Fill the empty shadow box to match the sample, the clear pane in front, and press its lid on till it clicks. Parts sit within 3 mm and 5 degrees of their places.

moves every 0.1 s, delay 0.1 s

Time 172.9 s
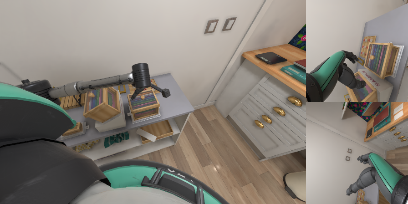C551 R630527292441497580576532557096t515488623i521606624m504606625r487607622l472604602e602585197 L481600347454589509475497403071t515496624i523410625m506411625r490459565l478460559e412565307 E522551

hold
hold
hold
hold
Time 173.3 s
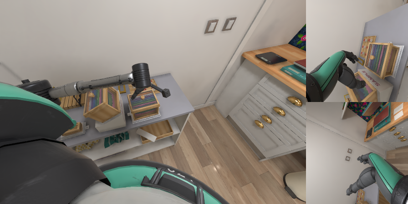C551 R630527292441497580576532557096t515488623i521606624m504606625r487607622l472604602e602585197 L481600347454589509475497403071t515496624i523410625m506411625r490459565l478460559e412565307 E522551

done
